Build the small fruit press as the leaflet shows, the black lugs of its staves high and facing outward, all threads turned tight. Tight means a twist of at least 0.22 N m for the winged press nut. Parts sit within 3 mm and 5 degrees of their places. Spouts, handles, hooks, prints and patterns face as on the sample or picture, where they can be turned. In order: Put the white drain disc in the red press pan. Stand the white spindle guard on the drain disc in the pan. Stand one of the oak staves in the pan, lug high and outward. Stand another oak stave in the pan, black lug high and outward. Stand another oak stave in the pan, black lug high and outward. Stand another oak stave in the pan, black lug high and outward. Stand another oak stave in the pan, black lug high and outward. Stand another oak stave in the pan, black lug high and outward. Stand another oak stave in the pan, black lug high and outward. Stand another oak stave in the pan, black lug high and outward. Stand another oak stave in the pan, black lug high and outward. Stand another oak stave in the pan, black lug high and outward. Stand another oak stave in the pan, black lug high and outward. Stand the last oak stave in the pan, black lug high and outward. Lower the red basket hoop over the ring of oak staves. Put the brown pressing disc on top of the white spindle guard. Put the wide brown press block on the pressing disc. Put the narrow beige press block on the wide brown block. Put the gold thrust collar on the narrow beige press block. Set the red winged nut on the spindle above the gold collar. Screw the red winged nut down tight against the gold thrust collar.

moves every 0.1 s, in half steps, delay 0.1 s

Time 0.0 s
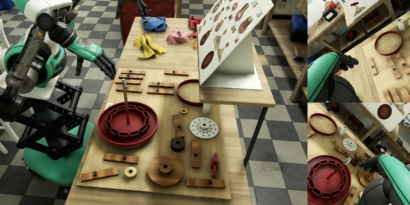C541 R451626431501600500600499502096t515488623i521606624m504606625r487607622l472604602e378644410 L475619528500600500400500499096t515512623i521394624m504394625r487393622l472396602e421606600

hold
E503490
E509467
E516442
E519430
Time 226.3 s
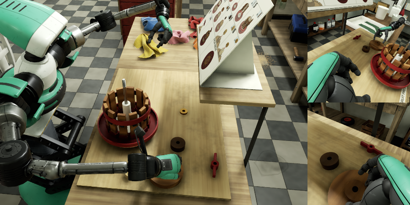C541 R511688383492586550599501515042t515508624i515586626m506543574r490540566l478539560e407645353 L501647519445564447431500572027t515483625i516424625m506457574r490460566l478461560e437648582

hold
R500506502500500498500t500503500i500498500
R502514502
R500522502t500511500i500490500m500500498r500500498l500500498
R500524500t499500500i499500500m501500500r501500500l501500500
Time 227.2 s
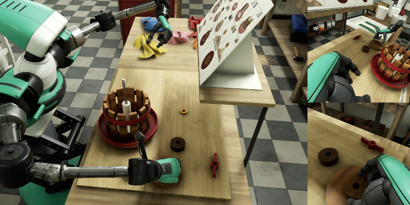C541 R511694384493587550599500515030t515516624i515578625m506543573r490540565l479539559e407647353 L501647519445564447431500572027t515483625i516424625m506457574r490460566l478461560e437648582

hold
hold
Rt500503500i500497500
Rt500506500i500495500
Ri500495500
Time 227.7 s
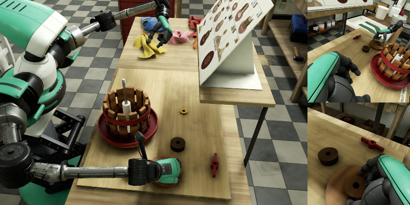C541 R511694384493587549599500515034t515513625i515581625m506543574r490540566l478539560e407648353 L501647519445564447431500572027t515483625i516424625m506457574r490460566l478461560e437648582

Rt500505500i500495500
Rt500504500i500495500
Rt500504500i500495500
Rt500502500i500497500
Rt500510498i501490498m500500498r500500498l501500498
Rt501518496i502482496m500500497r500500497
Rt501520495i502480495m500500497l501500497
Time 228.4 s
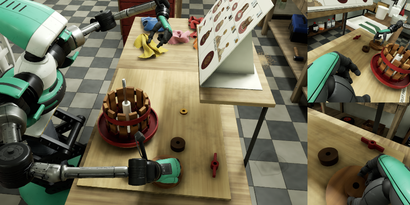C541 R511694384493587549599500515025t515519625i515575625m506543574r490540566l478539559e407648353 L501647519445564447431500572027t515483625i516424625m506457574r490460566l478461560e437648582

R500496500t501521495i502479495m500500497r500500497e502490502
R500478500m500500497r500500497l501500498
R498454502t502520495m500500497l501500498
R491428513500496500500m500500497r500500497l500500498
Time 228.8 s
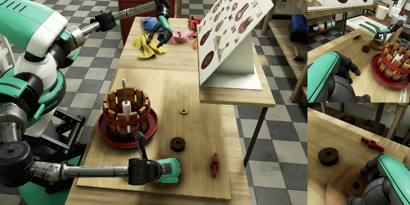C541 R511693384493587549599500515024t515520624i514574625m506544570r490540562l479539556e407646353 L502647519445564447431500572027t515483625i516424625m506457574r490460566l478461560e437648582

R481414528500492500500
R473410543500488500500m500500497r500501497l500500498
R466414552500486500500e484474500
R464416556500484500500m500500497r500501498l500501498e492470503
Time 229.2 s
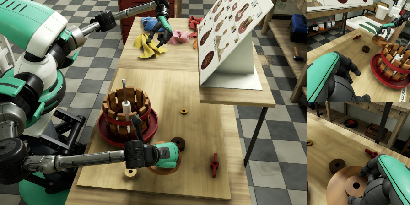C541 R507677389490587549598500520024t515520624i514574625m506544566r490540559l479539554e405642353 L501647519445564447431500572027t515483625i516424625m506457574r490460566l478461560e437648582

R464416556500484500500e494470505
R466416556500484500500e499476506
R466414554500484500500m500501499r499501499l500501499e499474508
R467414550502486502500e503470512 Le500494500
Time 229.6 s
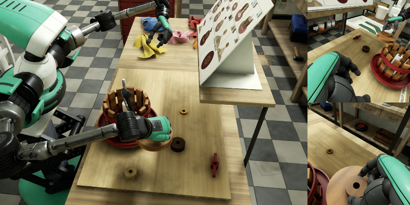C541 R500660400485587547595499531024t515520624i514574625m506544564r490541557l478540552e403636354 L501647519445564447431500572027t515483625i516424625m506457574r490460566l478461560e437648582

R469410550502486502500
R469410550500486500500t501520495r500502499l500501499
R467412550500486500500
R466416552500486500500e510464521
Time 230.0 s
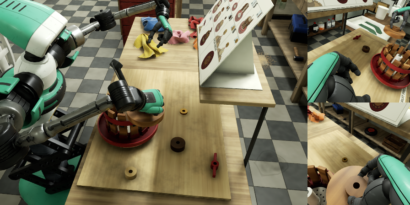C541 R493642411480587546592500540024t515520624i514574625m506545563r490542556l478541551e404630357 L501647519445565447431500572027t515483625i516424625m506457574r490460566l478461560e437647582

R462422559500484500500e508466521
R455438569502482500500e508470519
R450458578502478500500
R449478580500478502500e513496511
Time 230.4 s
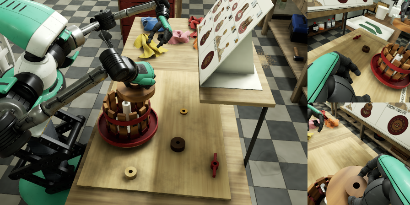C541 R485627423475587543586500550024t515520624i514574625m506545563r490543556l478542551e406623361 L502647519445564447431500572027t515483625i516424625m506457574r490460566l478461560e437647582

R452492574500480502500
R465514550500486500500
R481526526502492500500
R493522507
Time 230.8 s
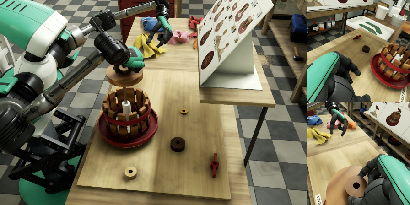C541 R475625438469587539579500562024t515520624i514574625m506545563r490543556l478542551e408623362 L502647519445564447431500572027t515483625i516424625m506457574r490460566l478461560e437647582

hold
hold
hold
hold
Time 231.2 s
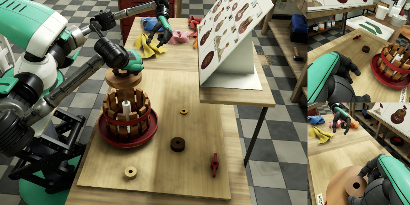C541 R474628439469586539578500563024t515520624i514574625m506545563r490543556l478542551e408624361 L502647519445564447431500572027t515483625i516424625m506457574r490460566l478461560e437647582

R500502500
R500506500
R498508500
R498506500500500498500
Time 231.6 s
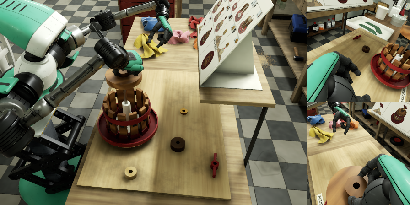C541 R474629439469586539578500563024t515520624i514574625m506545563r490543556l478542551e408625361 L501647519445564447431500572027t515483625i516424625m506457574r490460566l478461560e437647582

R498506500
R498508500
R498508500
R498506500
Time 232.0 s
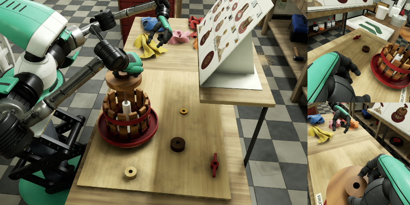C541 R474631439469587539578499563024t515520624i514574625m506545563r490543556l478542551e407626360 L501647519445564447431500572027t515483625i516424625m506457574r490460566l478461560e437647582

hold
R500500498
hold
hold
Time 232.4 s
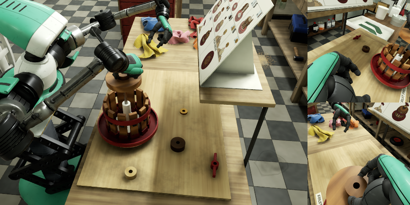C541 R474632439469587539578499563024t515520624i514574625m506545563r490543556l478542551e407626360 L501647519445564447431500572027t515483625i516424625m506457574r490460566l478461560e437647582

R498514500
R498530500
R498548500
R498560500e488520485
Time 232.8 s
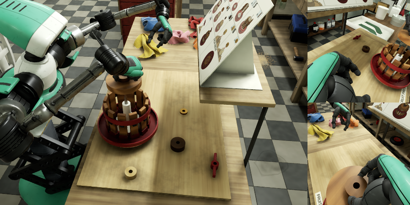C541 R474635439469587539578499563024t515520624i514574625m506545563r490543556l478542551e407628359 L501647519445564447431500572027t515483625i516424625m506457574r490460566l478461560e437647582

R498568500e488522485
R498570500t500520495i504479495e491522487
R500564500e493522489
R498554500e493518491
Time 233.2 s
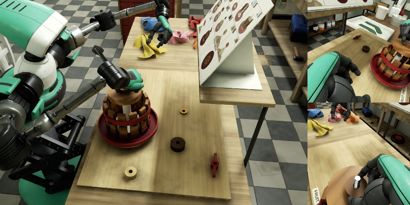C541 R474649439469587539578499563024t515520624i514574625m506545563r490543556l478542551e405632356 L501647519445564447431500572027t515483625i516424625m506457574r490460566l478461560e437647582

R498540500
R498526500
Rt503520496
R500502500
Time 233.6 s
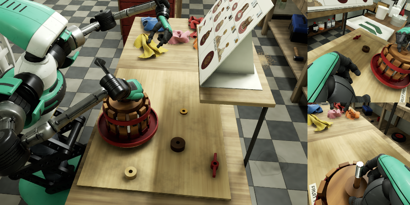C541 R474658439469587539578499563024t513520624i516574625m506545563r490543556l478542551e404635354 L502647519445564447431500572027t515483625i516424625m506457574r490460566l478461560e437648582

hold
hold
Rt502515497i501484497 L503490488500498500500t500502500i500497500
Rt500505499i500495499 L507484471t500508500i500491500
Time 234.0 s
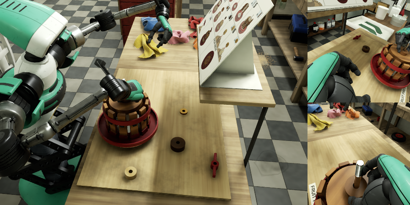C541 R474659439469587539578499563024t514520624i516574625m506545563r490543556l478542551e404636354 L501647519445564447431500572027t515483625i516424625m506457574r490460566l478461560e437648582

Rt499500500i500501500 L512500442504494498500t500513500i500486500
Rt499499500 L515524420506490497500t500513500i500488500
R505490491t500498500i501501500 L518538407504488496500e515502486
R512480485t500498500i501502500 L519540403504488496500e520500480
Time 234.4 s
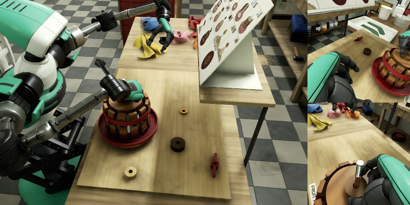C541 R474659439469587539578499563027t514519624i516576625m506545563r490543556l478542551e404636354 L504648508448566446428499569045t515494625i515411625m506457574r490460566l478461560e439647580

R519470474502500500500t500493500i500506500m500500502r500499501l500499501 L521540401506488495500e519500476
R520466466i499507500m500499506r500500503l501497503 L519540401506486497500e523500471
R521468451504500498500t501495500i499504500m500500506r500499505l501498506 L519540401504486498500e528502465
R519472439504500498500i499501500m500500506r500497505l501499504 L519540401504488496500e528498461
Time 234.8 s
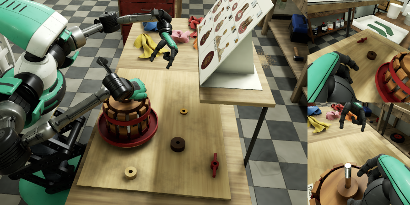C541 R477653434469586540578499563035t514513624i516581625m506544565r490543557l478541552e405635355 L508656488454569444422499563050t515498625i515409625m506457574r490460566l478461560e444647574

R516482430506498497500m500500506r500498506l500500502 L521542401506488495500
R510490426508498497500r500500503l500500502 L521540401506486495500
R508496425510498497500r500501503 L521540403504486496500
R508494425508498497500m500500501r500500502 L519540403504486496500
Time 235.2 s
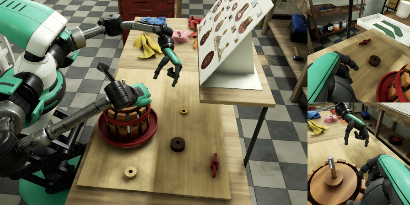C541 R481649420471585543577495563037t515511624i515582625m506544573r490541564l478540556e403637354 L513665468460572443417498556050t515498625i515409625m506457574r490460566l478461560e450647565

R508494425508498495500l501500502 L519540401506486495500e529490432
R506494427508500495500 L521540401506486495500e526488427
R506496425508500497500e494504497 L521538401506488495500e523490419
R508494425508498497500 L521540403504488496500e521494413
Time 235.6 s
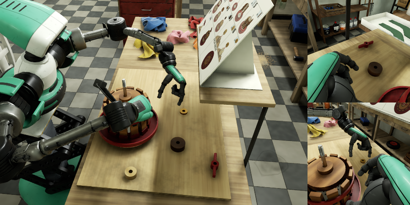C541 R482648405473583548577488563037t515511624i515582625m506544574r490541565l479539559e400640352 L517673447467575442413499549050t515498625i515409625m506457574r490460566l478461560e456646551

R508494427508498495500 L521538403504486496500
R506496431508498497500 L521540403506486495500
R505496437508498497500 L520540407506488495500
R506496445506498497500 L519542417504488496500
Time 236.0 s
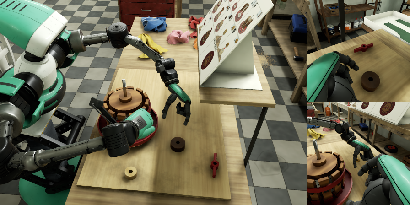C541 R484647390474581553576483563037t515511624i515582625m506544574r490541566l479540559e401641352 L521682427473577442409499541050t515498625i515409625m506457574r490460566l478461560e460646532

R505496457504500498500 L514544446
R503496472504500498500 L508542477502494498500
R500498486 L504528498
hold
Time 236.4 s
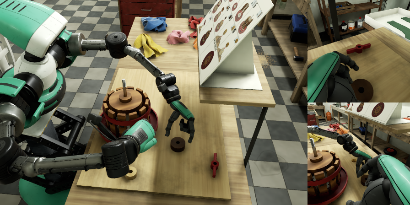C541 R485646380476579556575479563037t515511624i515582625m506544574r490541566l479540559e403641353 L524691415477579443407500537050t515498625i515409625m506457574r490460566l478461560e460650518

hold
hold
L498508500t500496500i500504500
L496518500
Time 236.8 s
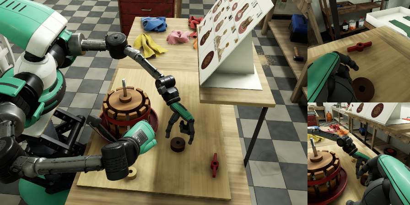C541 R485646379476579556575478563037t515511624i515582625m506544574r490541566l479540559e404641353 L524692415478579443407500536050t515498625i515409625m506457574r490460566l478461560e460650518

L496526500498502498500e500506504
L498528500t500497500i500505500l501500499
L498522500500500500500t500499500i499500500l501500500
L498516500
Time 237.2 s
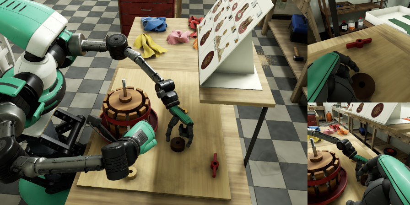C541 R485646380476579556575478563037t515511624i515582625m506544574r490541566l479540559e404641353 L524698415478579442407501537043t515494625i515415625m506457574r490460566l479461560e460652519

Li500498500
hold
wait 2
Lt500499500i500503500
Lt500497500i500505500
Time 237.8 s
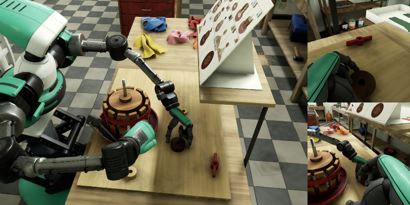C541 R485646380476579556575478563037t515511624i515582625m506544574r490541566l479540559e404641353 L524699415478579442407500536044t515494625i515413625m506457574r490460566l479461560e460653518

Li500505500
Lt500497500i500505500
Lt500497500i500505500
Lt500497500i500505500
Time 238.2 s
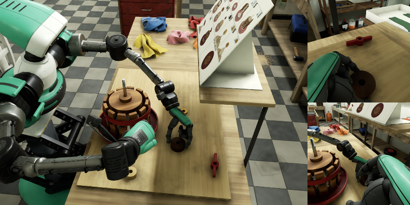C541 R485646380476579556575478563037t515511624i515582625m506544574r490541566l479540559e404641353 L524699415478579442407500536038t515491625i515419625m506457574r490460566l479461560e460653518

Lt500497500i500505500
Lt500497500i499500500
Lt500498500i500503500
Lt501492499i501509499m500500498r500499498l500500498
Lt501486499i502515498m500500497r500500497
Lt501485498i502516497m500500497l500500497
L500496500t501483498i502517497m500500497r500500497
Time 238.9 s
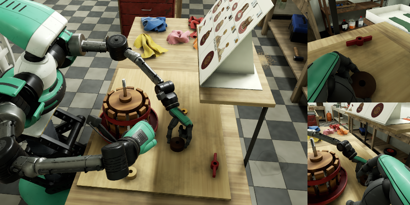C541 R485646380476579556575478563037t515511624i515582625m506544574r490541566l479540559e404641353 L524699415478579442407500536032t515488624i515424625m506457572r490460564l479461558e460653518

L498476500i501517497m500500497r500500497l501500497
L496450502500502500500m500500497r500500497
L489424509500506500500m500500497r500500497l501499498
L478410517500510500500t501482498m500500497r500500497l500500498
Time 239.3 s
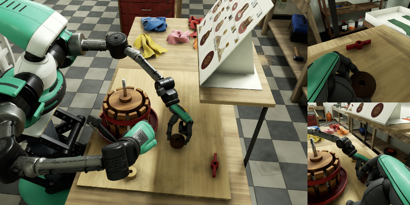C541 R485646379476579556575478563037t515511624i515582625m506544574r490541566l479540559e404641353 L523693415477579443407500537032t515488624i515424625m506457568r490460560l479461555e460651519

L466404524500514500500e498456538
L459404527500518500500m500500497r500499498l500500498e496458541
L457402529500520500500e494466541
L459402529500522502500e493470531
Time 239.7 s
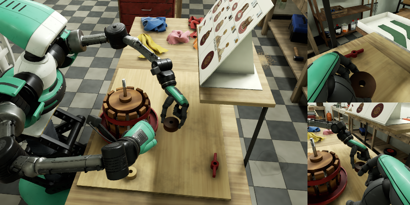C541 R485646380476579556575478563037t515511624i515582625m506544574r490541566l479540559e404641353 L516673420472579445411501547032t515488625i515424625m506457565r491460558l479460553e459642526

L467398528500522502500t500483498m500499498r499499499l500499499e492466517
L469396526500520502500
L467398528500520500500
L459406529500520500500m500499500r500498499l500499499
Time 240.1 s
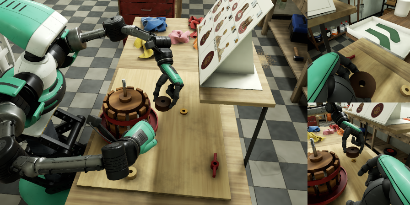C541 R485646380476579556575478563037t515511624i515582625m506544574r490541566l479540559e404641353 L509652426464579450419500559033t515488625i515424625m506456563r490459557l478459552e458635531

L443416530500520502500
L427430530500520502500
L415444532500520500500e487476544
L407458530500518500500e484478552
